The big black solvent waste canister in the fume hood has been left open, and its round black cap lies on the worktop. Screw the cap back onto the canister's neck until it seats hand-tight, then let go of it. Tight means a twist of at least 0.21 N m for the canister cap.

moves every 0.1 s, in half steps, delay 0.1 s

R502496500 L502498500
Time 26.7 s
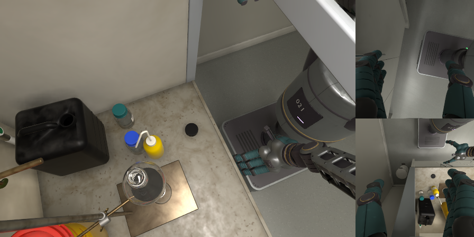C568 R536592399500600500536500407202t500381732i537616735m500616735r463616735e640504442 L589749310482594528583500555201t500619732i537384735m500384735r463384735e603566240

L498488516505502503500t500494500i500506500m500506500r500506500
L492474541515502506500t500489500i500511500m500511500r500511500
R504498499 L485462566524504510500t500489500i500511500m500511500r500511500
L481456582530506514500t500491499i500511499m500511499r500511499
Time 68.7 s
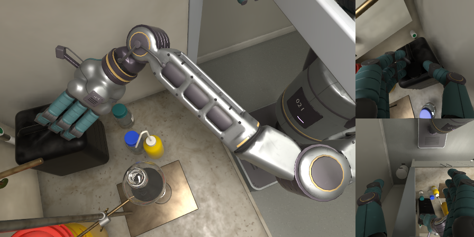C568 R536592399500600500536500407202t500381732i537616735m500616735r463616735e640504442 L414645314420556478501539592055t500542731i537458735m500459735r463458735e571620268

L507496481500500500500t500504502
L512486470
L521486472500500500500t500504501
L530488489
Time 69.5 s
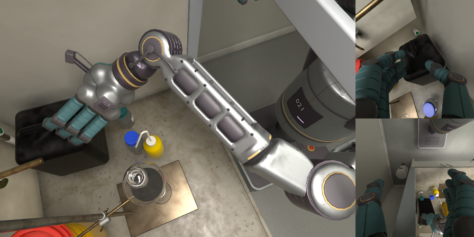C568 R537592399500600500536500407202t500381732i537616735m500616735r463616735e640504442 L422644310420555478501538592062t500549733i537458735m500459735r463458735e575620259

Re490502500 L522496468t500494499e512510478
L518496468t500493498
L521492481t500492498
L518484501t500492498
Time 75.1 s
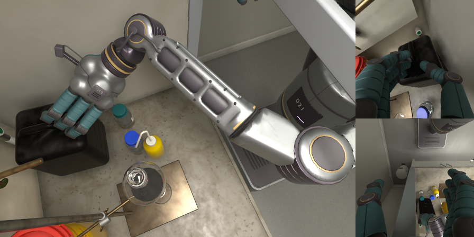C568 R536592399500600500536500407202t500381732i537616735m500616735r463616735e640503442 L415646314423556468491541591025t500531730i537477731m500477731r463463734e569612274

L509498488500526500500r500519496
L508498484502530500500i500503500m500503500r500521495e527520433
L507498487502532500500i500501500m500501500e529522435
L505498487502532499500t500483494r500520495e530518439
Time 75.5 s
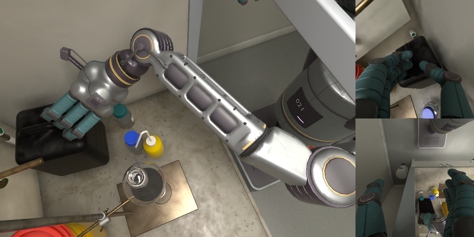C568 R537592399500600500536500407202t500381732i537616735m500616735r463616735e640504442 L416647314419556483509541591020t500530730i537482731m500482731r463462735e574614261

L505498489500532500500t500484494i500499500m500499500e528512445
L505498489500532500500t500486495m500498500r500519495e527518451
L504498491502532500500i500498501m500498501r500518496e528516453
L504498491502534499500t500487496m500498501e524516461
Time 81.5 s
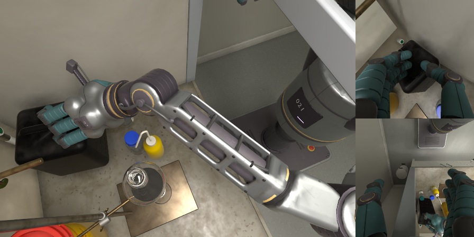C568 R536592399500600500536500407202t500381732i537616735m500616735r463616735e640503442 L416644313418556511538540583028t500534731i537478731m500478731r463461734e582615247

L526458502500498500500t500512500i500481502m500482502r500489500
L551450509502494500500t500515501i500478503m500479503r500487500e515480481
L579452516502492500500i500483502m500483502r500492500e519482474
L600462521502488499500m500490502r500498500e524484469
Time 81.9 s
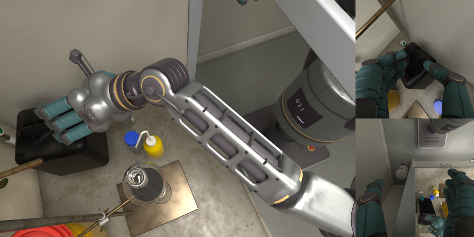C568 R537592399501600500536500407202t500381732i537616735m500616735r463616735e640504442 L426636315417555508535540585061t500547731i537457734m500457734r463449734e586611242

L608468523502484499500t500504501i500496501m500495501r500502501e521482474
L611478528505484497500r500503500e517482480
L611482528503484497500r500503500e514476487
L609482527503484495500e508478494
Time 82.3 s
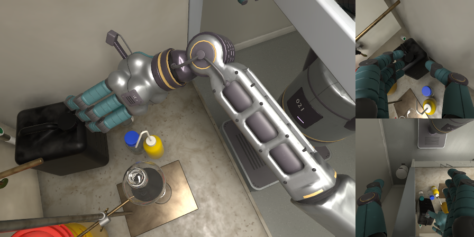C568 R536592399500600500536500407202t500381732i537616735m500616735r463616735e640504442 L448631320416554500524538589069t500550732i537453735m500453735r463451734e591607236

L607484527503484495500
L596482522503484497500
L580486518501486496500
L547492510
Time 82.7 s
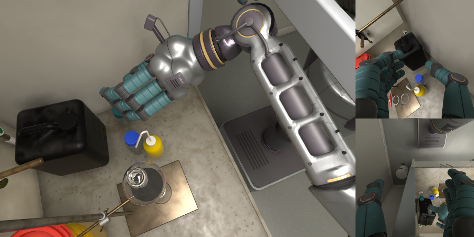C568 R537592399500600500536500407202t500381732i537616735m500616735r463616735e640504442 L467628325416554493515535592069t500550732i537453735m500453735r463452734e592603235

L518496502
hold
hold
L504496499500500498500
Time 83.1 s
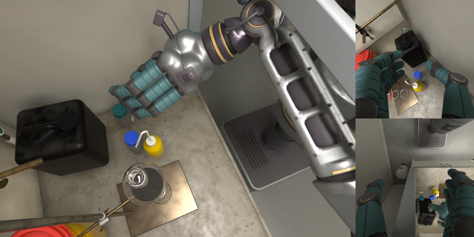C568 R536592399500600500536500407202t500381732i537616735m500616735r463616735e640504442 L469628325417556492514535592069t500550732i537453735m500453735r463452734e592601236

hold
hold
hold
hold
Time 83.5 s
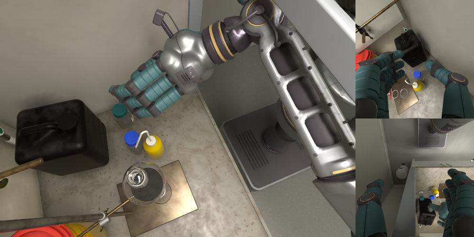C568 R537592399500600500536500407202t500381732i537616735m500616735r463616735e640504442 L469628325418556492514535593069t500550732i537453735m500453735r463452734e592601236

hold
hold
hold
hold
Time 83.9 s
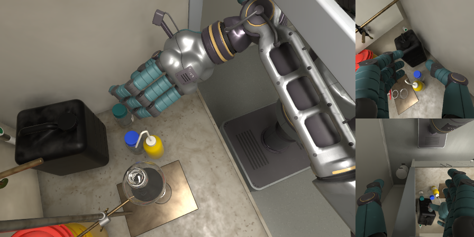C568 R536592399500600500536500407202t500381732i537616735m500616735r463616735e640504442 L469628325418556492515535593069t500550732i537453735m500453735r463452734e592601236

hold
hold
hold
hold
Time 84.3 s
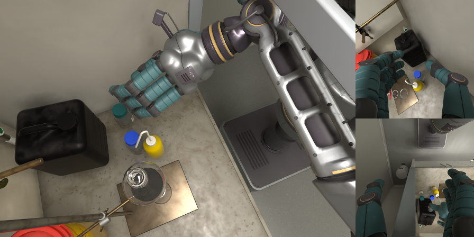C568 R536592399500600500536500407202t500381732i537616735m500616735r463616735e640504442 L469628325418556492515535593069t500550732i537453735m500453735r463452734e592601236

done
